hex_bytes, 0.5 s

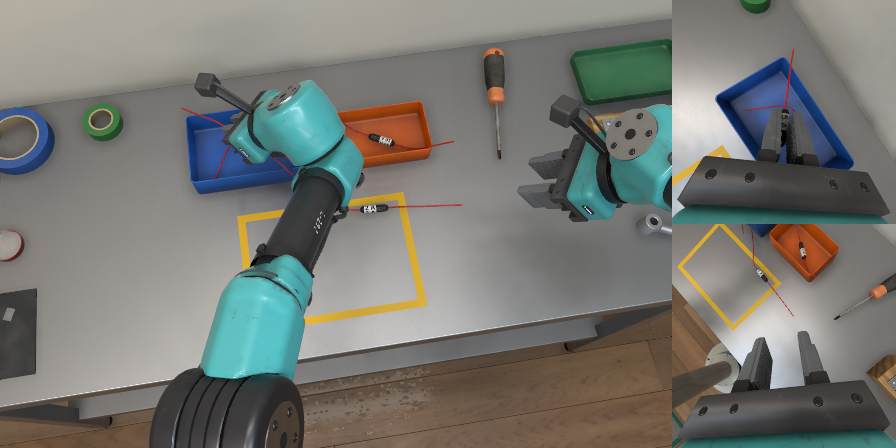R 260 720 323, -55 79 26, 43 1 90, 34. L -148 813 450, -55 76 35, 54 0 84, 10. Camera 910, 0 94 35, 100 0 0

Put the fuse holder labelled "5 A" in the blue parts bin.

8017FF801800800800A4A68B801A6D7F66C27FAFE9
